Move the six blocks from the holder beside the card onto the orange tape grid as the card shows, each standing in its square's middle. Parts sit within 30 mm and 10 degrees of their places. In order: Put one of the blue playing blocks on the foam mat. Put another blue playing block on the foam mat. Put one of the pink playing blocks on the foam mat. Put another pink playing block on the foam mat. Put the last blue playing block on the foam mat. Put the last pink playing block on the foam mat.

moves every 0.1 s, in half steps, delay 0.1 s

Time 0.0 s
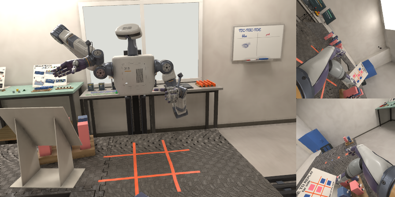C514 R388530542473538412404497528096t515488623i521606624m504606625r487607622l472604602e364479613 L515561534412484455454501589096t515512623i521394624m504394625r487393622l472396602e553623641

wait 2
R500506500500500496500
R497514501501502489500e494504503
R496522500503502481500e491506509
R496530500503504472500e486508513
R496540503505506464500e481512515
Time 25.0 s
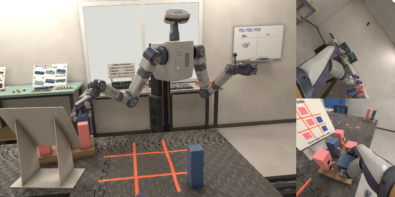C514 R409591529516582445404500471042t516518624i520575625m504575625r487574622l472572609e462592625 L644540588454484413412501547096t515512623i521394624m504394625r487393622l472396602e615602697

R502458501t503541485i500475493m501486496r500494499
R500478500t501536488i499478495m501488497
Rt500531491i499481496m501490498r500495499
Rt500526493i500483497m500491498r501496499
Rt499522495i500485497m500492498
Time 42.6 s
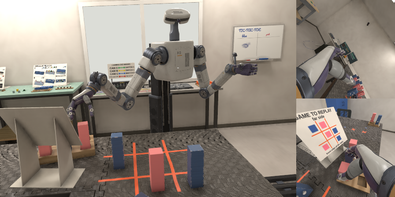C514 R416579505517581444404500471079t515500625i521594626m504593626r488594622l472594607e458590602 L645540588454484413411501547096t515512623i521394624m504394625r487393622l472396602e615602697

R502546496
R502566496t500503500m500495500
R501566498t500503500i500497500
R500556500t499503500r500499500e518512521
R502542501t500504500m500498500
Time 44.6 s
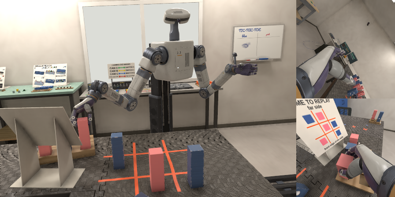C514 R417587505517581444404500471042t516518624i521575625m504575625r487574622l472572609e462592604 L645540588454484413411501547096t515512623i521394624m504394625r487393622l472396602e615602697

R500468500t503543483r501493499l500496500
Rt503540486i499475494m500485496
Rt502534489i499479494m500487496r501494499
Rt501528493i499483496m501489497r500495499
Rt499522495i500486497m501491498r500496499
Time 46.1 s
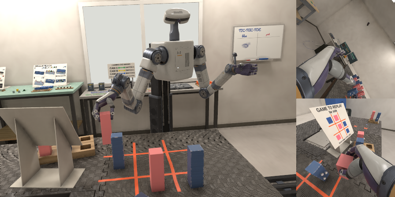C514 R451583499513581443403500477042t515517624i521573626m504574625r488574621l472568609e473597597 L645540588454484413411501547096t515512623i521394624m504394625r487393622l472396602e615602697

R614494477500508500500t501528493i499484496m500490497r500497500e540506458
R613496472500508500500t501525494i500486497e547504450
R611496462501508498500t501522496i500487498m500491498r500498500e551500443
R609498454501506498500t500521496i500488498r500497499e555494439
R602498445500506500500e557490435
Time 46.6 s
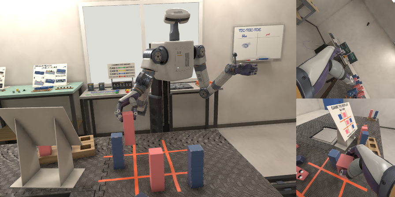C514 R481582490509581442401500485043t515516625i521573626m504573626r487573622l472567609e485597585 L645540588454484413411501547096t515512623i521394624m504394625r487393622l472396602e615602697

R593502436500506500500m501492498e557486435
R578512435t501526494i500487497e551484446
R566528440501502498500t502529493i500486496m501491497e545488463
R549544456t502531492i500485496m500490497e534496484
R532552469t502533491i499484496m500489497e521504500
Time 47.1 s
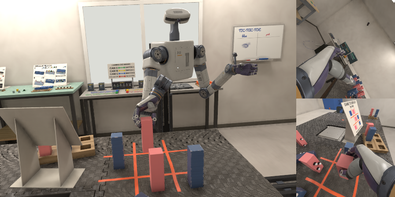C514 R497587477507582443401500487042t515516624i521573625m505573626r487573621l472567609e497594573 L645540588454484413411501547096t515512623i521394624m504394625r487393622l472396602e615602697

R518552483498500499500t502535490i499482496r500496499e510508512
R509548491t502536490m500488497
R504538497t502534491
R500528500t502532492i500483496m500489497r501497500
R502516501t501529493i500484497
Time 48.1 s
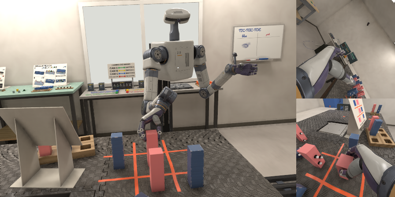C514 R500598474507581442401500487044t516514625i521574626m504573626r488573622l472568609e498596576 L645540588454484413411501547096t515512623i521394624m504394625r487393622l472396602e615602697

R500500500t500506500i500497500m500498500r500499500
R500498500t500499500i500501500m500501500r500501500l500501500
R500496500t500497500i500503500m500503500r500504500l500504500
R500490500t500496500i500505500m500505500r500506500l500506500
R500478500t500487499i500516499m500516499r500515500l500521500
R497464501t500486500i500518500m500518500r500517500l499521499
R495446502t500491500i500513500m500513500l501515498
R485430503i500504500m500505500e491482470
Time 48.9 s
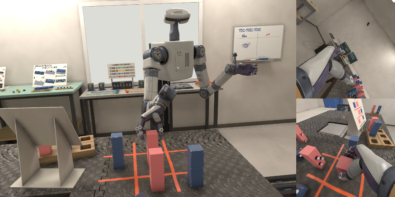C514 R499593474508581442401500487076t516500625i521592626m504591626r488591622l471590609e499595574 L645540588454484413411501547096t515512623i521394624m504394625r487393622l472396602e615602697

R464418508t499501500l501503499e476480469
R439418513500498500500l500502499
R413432519500496500500
R395452523499494502500
R387476526497494501500
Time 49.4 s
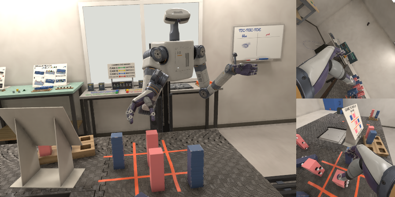C514 R486575477509581442401500486078t515500625i521593626m504593625r488594622l472594607e489591570 L645540588454484413412501547096t515512623i521394624m504394625r487393622l472396602e615602697

R382490526498494499500l500499501e438502535
R379498526498494499500e439502538
R382500526l500501500e446500537
R381502527499494502500e452500535
R382500526499494502500e455496533
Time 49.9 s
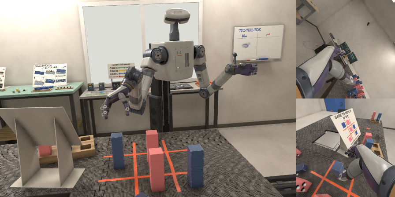C514 R457573484512580442402500481078t515500625i521593626m504593625r488594622l472594607e476592579 L645540588454484413412501547096t515512623i521394624m504394625r487393622l472396602e615602697

R381502527497494501500e456496531
R382502526497494501500e458492528
R381502527498494499500e458488523
R380500525
R382502526499496502500
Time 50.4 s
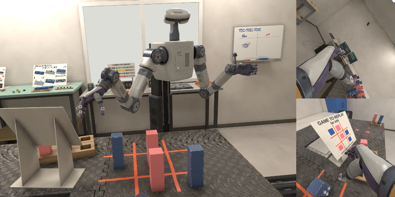C514 R425573491516579441403501474078t515500625i521593626m504593625r488594622l472595607e465589585 L645540588454484413412501547096t515512623i521394624m504394625r487393622l472396602e615602697

R387506526499496502500
R394508525
R405512522498498499500
R423516518
R441520514
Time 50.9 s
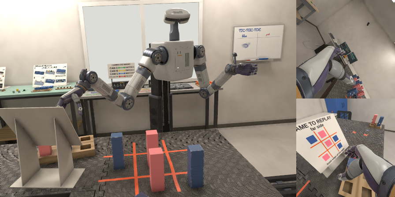C514 R402575497518579441404501471078t515500625i521593626m504594625r488594622l472595607e457585587 L645540588454484413412501547096t515512623i521394624m504394625r487393622l472396602e615602697

R462520507
R479518505e493498510
R492512502
hold
hold
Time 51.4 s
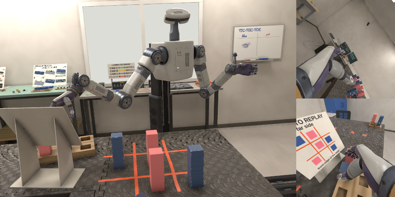C514 R395579498518579441404500471078t515500625i521593626m504594625r488594622l472595607e456584589 L645540588454484413412501547096t515512623i521394624m504394625r487393622l472396602e615602697

hold
R501524498t500504500i500496500m500495500r500496500l500496502
R501548498
R500566500502500501500t500504500i500496500m500495500r500496500l500496501
R500566500t501500500i500499500m499500500r500498500l500498501
R500558500t500510500i500495500m500497499
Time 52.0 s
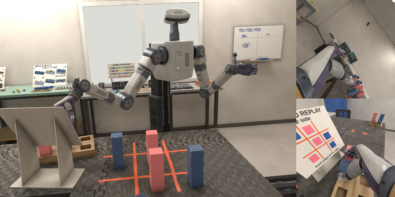C514 R395588498517579442404500471070t515504625i521589626m504588625r488589622l472590609e459587591 L645540588454484413411501547096t515512623i521394624m504394625r487393622l472396602e615602697

R500544500t500502500i500499500m500499500
R500522500t500510500i500494500m500496500
Rt500497500i500501500m500501501
Ri500502500m500501500
R500500500
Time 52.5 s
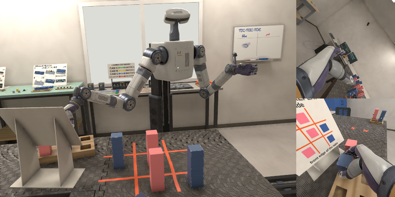C514 R395596498517579442404500471064t515508625i521586626m504587626r488589622l472590609e461589592 L645540588454484413411501547096t515512623i521394624m504394625r487393622l472396602e615602697

hold
Rt500510500i500489500m500488500r500489500l500489500
R500502500
R500504500t500510500i500489500m500488500r500488500l500490499
Rt500509500i500494500r500495500
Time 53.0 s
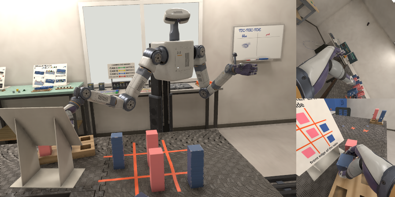C514 R395596498517579442404500472047t515515625i521577626m504577626r488579622l472579609e461589592 L645540588454484413411501547096t515512623i521394624m504394625r487393622l472396602e615602697

R500498500t500498500i500499500m500499500r500494500l500494500
R502490501t501515497i500492498m500496498r500495500
R500474500t502532491i499483496m500491497r500495499
R500458500t504545484i499478494m500488497r500493498
R500448500t504543484i499478494m500488497
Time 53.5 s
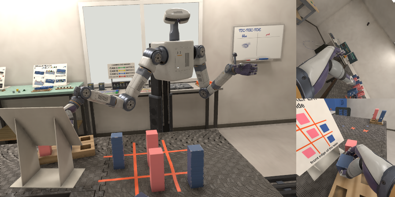C514 R395593498517579442404500472042t515517625i521574625m504575625r488574622l472573609e460588591 L645540588454484413411501547096t515512623i521394624m504394625r487393622l472396602e615602697

R501448503t504544483i500474493m501485496l500496500
R500458500t503543484
R500476500t502539486i500476493m501486496r501494499
Rt500534489i499479495m500488497r501495499
Rt499529492i499482496m500490498r500496499
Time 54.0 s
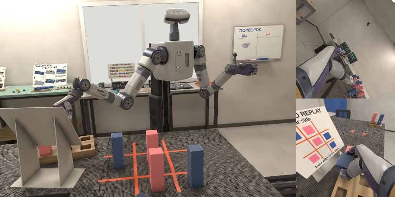C514 R395584498517579442404500472042t517518625i521575625m504574625r488574622l472569609e458586589 L645540588454484413411501547096t515512623i521394624m504394625r487393622l472396602e615602697

Rt499525494i500485497m500491498
R504500502t499521495i500487497m501492498r500497499
R516500504t499519496i500488498
R532498508t499520496
R552496514498502499500t500528493i500484497m500491498
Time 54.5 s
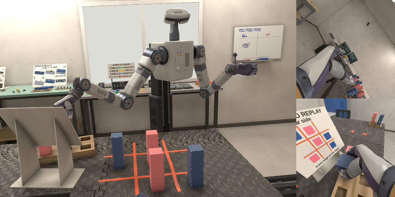C514 R397584499517579442404500472043t515516624i521574625m504574625r487574622l472569609e459587590 L645540588454484413411501547096t515512623i521394624m504394625r487393622l472396602e615602697

R568496518498504499500t502536489i500481495m500489497r501496499e532530524
R586496521500506500500t502538488i500480495m500488497
R598496525500506500500i499480495
R608496528500508500500t502536489
R609496529500510500500t502534490i499481495m501489497r500496499
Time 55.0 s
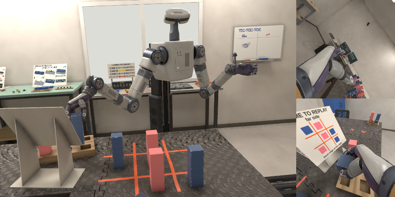C514 R418583504514579440403499477042t515517624i521574625m504574626r488574622l472569609e471596596 L645540588454484413411501547096t515512623i521394624m504394625r487393622l472396602e615602697

R610496527501510498500t502531491i500482496
R610498527501510498500t501529493i500484497m501490498e561526521
R606506527501508498500t501527494i500485497m500491498r500497500e560522527
R600514526500506500500t501526494i499486497e563522531
R588524522500504500500t501524495e561520535
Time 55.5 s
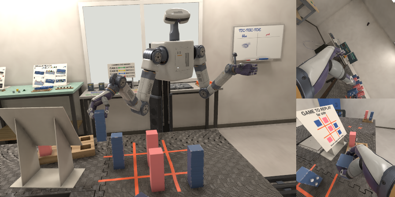C514 R442583510509579439401500485042t515517624i521574626m504574626r488575622l472569609e487602602 L645540588454484413411501547096t515512623i521394624m504394625r487393622l472396602e615602697

R575534517t501523495i500487497m500492498e555516538
R556542514501502498500t501525494i500486497e546510541
R538546509t501528493i500485496m501491497r500496499e539508541
R522546505t502531492i499483496m501490497e528504537
R512540504t502534491i499482496m501489497r500495499e518504530
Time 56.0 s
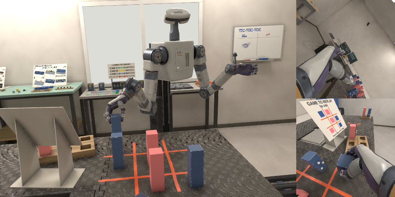C514 R457592513508579439401500487042t515516624i521574625m504574626r488574622l472569609e498605611 L645540588454484413411501547096t515512623i521394624m504394625r487393622l472396602e615602697

R506530501t502535490i500481496
R504522502m500489497
Rt502533491i500482496
Rt502531492i499483496m500490497
Rt502529492i499484496m500491497r501496499
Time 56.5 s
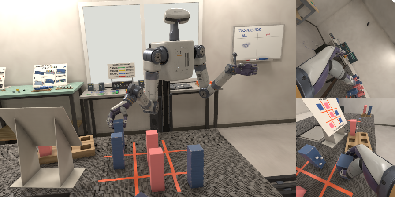C514 R458598514508579439401500487042t515516624i521573626m504574626r487574622l472569609e500605614 L645540588454484413411501547096t515512623i521394624m504394625r487393622l472396602e615602697

Rt501527494i499485497
Rt501526494i500486497m500492498r500497499
Rt500513498i500493499m500496499r500498500
R500500500t499500500i500499500m501500500r499500500
R500498500t500498500i500502500m500502500r500502500l500502500
R500496500t500497500i500504500m500504500r500504500l500505500
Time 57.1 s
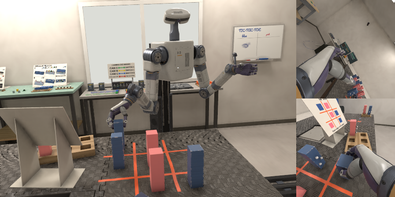C514 R458598514508579439401500487045t515514625i521574626m504575626r487574622l472569609e500605614 L645540588454484413411501547096t515512623i521394624m504394625r487393622l472396602e615602697

R500486500t500492500i500511500m500510500r500510500l500516500
R500474500t500484499i500519499m500518499r500517500l499521499
R496458498t500488500i500515500m500514500r500515500l501516499
R493442496
R479426493t500499500i500501500l501504499e460490443
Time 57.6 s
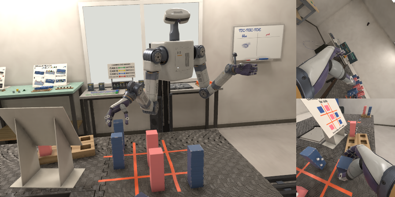C514 R458592514508579439401500487078t515500624i521594626m504593625r487593622l472592608e498605609 L645540588454484413411501547096t515512623i521394624m504394625r487393622l472396602e615602697

R461418488500498500500l500503499e442484431
R436422484500496500500
R415440477500494500500
R400460474500494500500
R392478472500494500500
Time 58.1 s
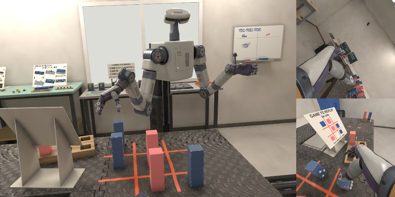C514 R444575510510579440401500484079t515500624i521594626m504593626r487594622l473595607e482599593 L645540588454484413412501547096t515512623i521394624m504394625r487393622l472396602e615602697

R391490471500494500500e439470474
R389496470499494502500e438468481
R389500470499494502500
R386502471499494502500
R389504470499494502500
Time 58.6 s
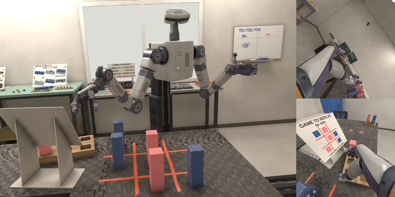C514 R417573503514579440403501478079t515500624i521594626m504593626r487594622l473595607e467591587 L645540588454484413412501547096t515512623i521394624m504394625r487393622l472396602e615602697

R389504470499496502500
R388504472500496500500
R388506472500496500500
R394508473499496502500
R407512475
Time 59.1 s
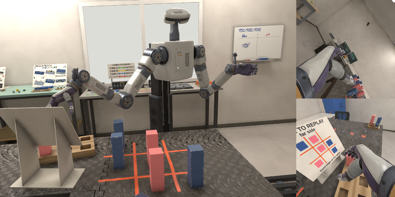C514 R390574496518579441404501473079t515500624i521594626m504593626r487594622l473595607e454579580 L645540588454484413412501547096t515512623i521394624m504394625r487393622l472396602e615602697

R423516479501500503500
R439520483
R456524490
R472524494
R488518498
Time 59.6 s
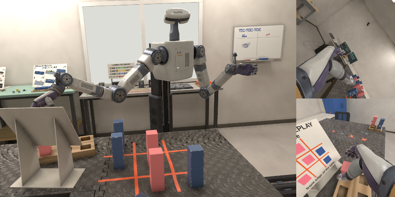C514 R374578492518579441404500471079t515500624i521594626m504593626r487594622l473595607e448570576 L645540588454484413412501547096t515512623i521394624m504394625r487393622l472396602e615602697

R496510500
hold
hold
hold
hold
R501524498t500505500i500496500m500495500r500496500l500496502
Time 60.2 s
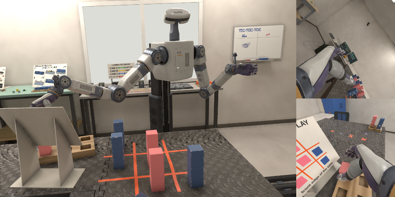C514 R373579492517579441404500472079t515500624i521594626m504593626r487594622l473595607e448570576 L645540588454484413411501547096t515512623i521394624m504394625r487393622l472396602e615602697

R501548498
R501566498t500505500i500496500r500496500l500496501e509518514
R500566500t500504501i500499500m500499500r500497500
R499558502t501515500i500493500m500496499
R500544500t500505500i500499500m500499500
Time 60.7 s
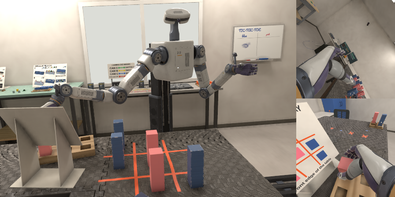C514 R373593492517579441404500472063t515509625i521588626m504587625r487589622l473590609e450574579 L645540588454484413412501547096t515512623i521394624m504394625r487393622l472396602e615602697

R500522500t501512499i500494500m500496500
Rt500492500i500502500m500501500l500499501
R500500500
Rl500500501
Rm500501500
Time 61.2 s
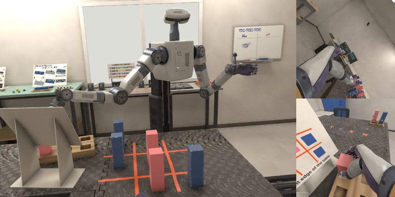C514 R373596492517579441404500472065t515507625i521587626m504587625r487588622l473589609e451575579 L645540588454484413411501547096t515512623i521394624m504394625r487393622l472396602e615602697

Rt500511500i500489500m500488500r500489500l500490500
R500502500t500511500r500488500
Rt500510500i500489500m500488500r500488500l500491499
R500504500t500508500i500494500m500495500r500495500l500498499
R500498500t500500499i500499500m500500499r500494500l500494500
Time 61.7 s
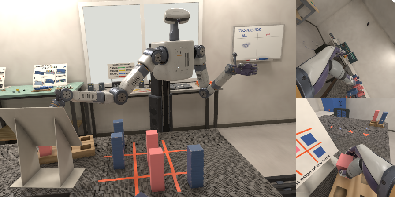C514 R373596492517579441404500472045t516516625i521576626m504576626r487575622l473577609e451575579 L645540588454484413412501547096t515512623i521394624m504394625r487393622l472396602e615602697

R500490500t501517497i500492498m500497499r500497499
R500474500t502533491i499483496m500492498r500495499
R500456500t504545484i499477494m501488497r501494498
R500448500t504543484i499477494
R502448501t504544483i500474493m501485496l500497500
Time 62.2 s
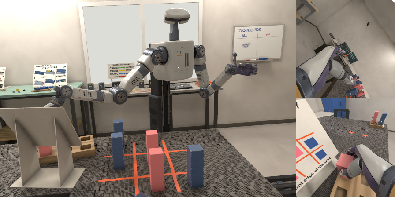C514 R373589492517579441404500472042t516518624i521575625m504575625r488575622l473573609e450573578 L645540588454484413411501547096t515512623i521394624m504394625r487393622l472396602e615602697

R500458500r500494499
R500476500t502540485i499475493m500486496
Rt501536488i499478494m500488497r500495499
Rt500531491i499481496m500489498
Rt500528493i500482497m500490498r501496499
